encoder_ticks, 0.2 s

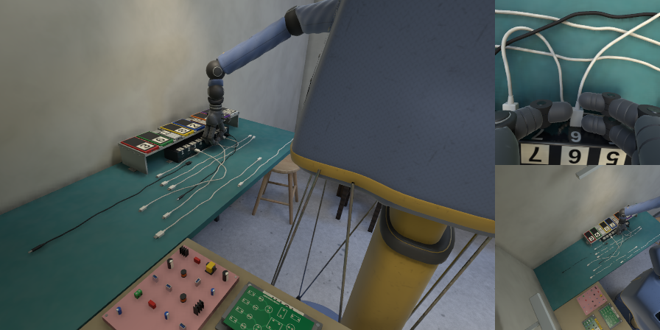R joints 85 48 -117 94 -58 -4 46, 737 -368 24, 0 3 -100, 1 100 3, 8, tips 0 -18 158, 15 11 159, -15 16 160. Torso joints 849. Base. Camera -7 686 629, 40 -77 -49, -87 -49 5
3019,2593,715,3119,1383,2000,2573,8,0,-18,158,15,11,159,-15,16,160,849,0,0,2048

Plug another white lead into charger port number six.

3026,2599,719,3132,1373,2001,2580,22,0,-23,159,15,23,160,-15,22,160,849,0,0,2048
